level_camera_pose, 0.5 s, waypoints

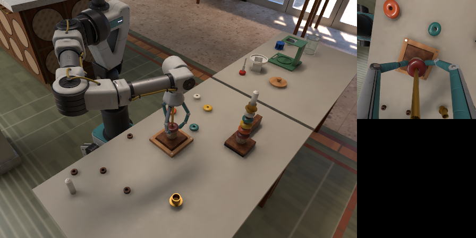R 9 773 782, -1 100 0, 60 1 -80, 51, tips 0 -32 199, 28 16 199, -28 16 199. Base. Camera 864, 3 68 73, 100 -5 0
R502693445499600500560501420051t500500500i500500500m500500500 B500500500

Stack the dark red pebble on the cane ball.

R502696445500600500561500420036t500505499i493496498m507496498
